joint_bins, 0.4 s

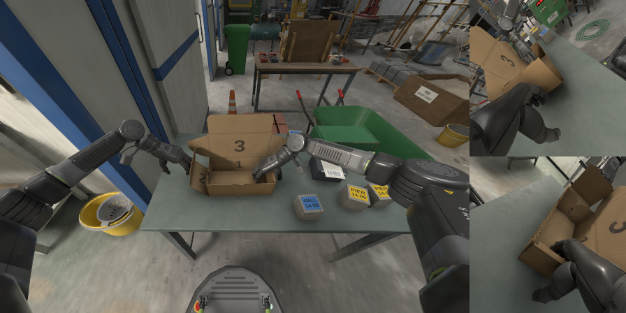R joints 75 38 -91 79 105 -57 -60, 493 -148 23, 1 -11 -99, -2 99 -11, 84, tips 15 -3 124, 21 96 125, 4 96 125, -12 96 122, -27 94 107. L joints 61 50 -60 84 103 -75 -64, 481 231 93, 0 0 -100, -3 100 0, 62, tips 15 -8 124, 21 -86 126, 4 -83 126, -12 -86 122, -27 -87 110. Torso joints 289. Base. Head 0 45. Camera 93 0 599, 68 0 -73, 0 -100 0

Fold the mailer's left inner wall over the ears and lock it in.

128 128 128 128 128 128 128 242 128 128 128 128 128 128 128 128 128 128 128 128 128 128 128 111 132 147 115 163 131 98 117 128 120 127 128 132 127 128 133 127 128 129 128 128 130 128 128 128 128 128 128 128
